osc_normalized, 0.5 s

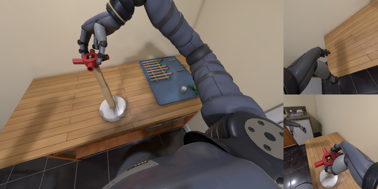R 449 -5 339, -33 45 -83, 80 60 1, 48, tips 16 17 125, 21 79 125, 3 80 125, -10 40 66, -21 39 60. L 380 419 234, 0 0 -100, -100 0 0, 96, tips 15 12 123, 21 -106 124, 4 -106 125, -13 -107 122, -28 -104 102. Base. Camera 119 -32 506, 56 -26 -78, -42 -91 0

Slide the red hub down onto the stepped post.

[0.000, -0.004, -0.048, 0.000, 0.000, 0.000, 0.31, 0.000, 0.000, 0.000, 0.000, 0.000, 0.000, 0.000, 0.000, 0.000, 0.000, 0.000, 0.000, 0.000, 0.000, 0.000, 0.000, 0.000, 0.000, 0.000, 0.000, 0.000, -1.00, 0.000, 0.000, 0.000, 0.000, 0.000, 0.000, 0.000, 0.000, 0.000, 0.000, 0.000, 0.000, 0.000, 0.000, 0.000, 0.000, 0.000, 0.000]
